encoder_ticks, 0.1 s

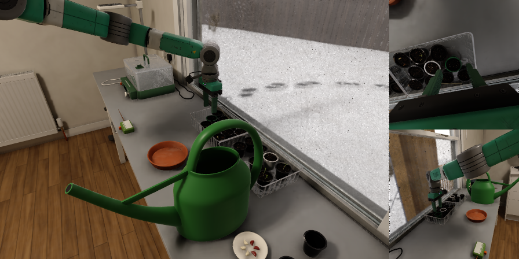R joints -33 68 95 63 -73 -76 -33, 595 -7 900, 0 0 -100, 0 100 0, 57. Torso joints 440. Camera 142 -794 1375, 36 76 -54, 89 -45 -3
1678,2825,3131,2761,1222,1189,1671,57,440

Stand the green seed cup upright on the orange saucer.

1679,2823,3132,2758,1223,1191,1672,57,440
